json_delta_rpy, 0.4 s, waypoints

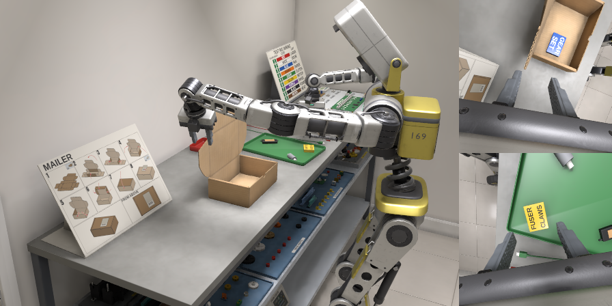R 337 -407 951, -3 17 -98, 98 19 0, 66. L 604 235 1104, 0 -42 -91, -100 3 -1, 44. Base. Camera 69 1688 1699, 27 -88 -38, -96 -29 0

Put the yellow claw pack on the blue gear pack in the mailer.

{"right": {"position": {"x": -0.8, "y": 10.9, "z": -80.2}, "rotation": {"roll": -0.5, "pitch": 0.1, "yaw": 0.0}}, "left": {"position": {"x": 0.1, "y": -0.1, "z": -0.1}}, "base": {"forward": 0.0, "left": 0.1, "turn_left": 0.0}}
